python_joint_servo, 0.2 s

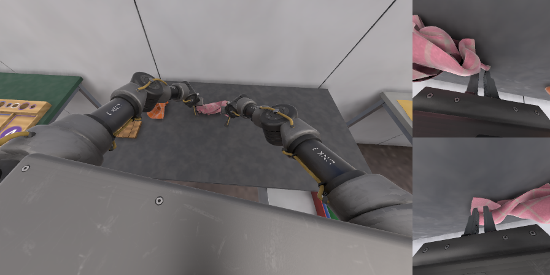R joints 68 -12 -122 28 -29 -14 -49, 730 -4 826, 60 9 -79, -14 99 1, 11. L joints 72 9 -126 43 -27 -17 -38, 758 224 826, 61 9 -79, -15 99 0, 12. Torso joints 843. Base. Head 12 60. Camera 116 14 1522, 49 10 -87, 21 -98 0
right.servo_j([1.181, -0.209, -2.131, 0.490, -0.507, -0.238, -0.854])
right.gripper.move(0.011)
left.servo_j([1.263, 0.151, -2.195, 0.742, -0.478, -0.299, -0.657])
left.gripper.move(0.012)
torso.move(0.843)
base.move(0.000, 0.000, 0.000)
head.move(0.210, 1.048)

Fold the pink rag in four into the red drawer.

right.servo_j([1.179, -0.211, -2.132, 0.485, -0.506, -0.237, -0.856])
left.servo_j([1.262, 0.149, -2.195, 0.736, -0.478, -0.295, -0.660])
